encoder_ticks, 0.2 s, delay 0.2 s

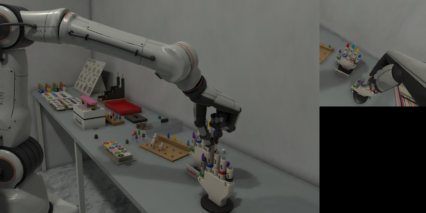R joints 63 -1 107 23 51 -67, 416 -435 200, 12 0 -99, 87 -48 10, 0, tips 18 53 176, 23 80 178, 9 64 89, -15 61 79, -31 59 72. Torso joints 354. Base. Camera -328 -705 508, 82 50 -26, 53 -85 2
2763,2037,3263,2315,2634,1288,0,18,53,176,23,80,178,9,64,89,-15,61,79,-31,59,72,354,0,0,2048

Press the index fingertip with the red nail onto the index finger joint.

2763,2042,3276,2324,2621,1280,0,23,71,170,26,62,171,9,64,89,-15,61,79,-30,59,72,353,0,0,2048
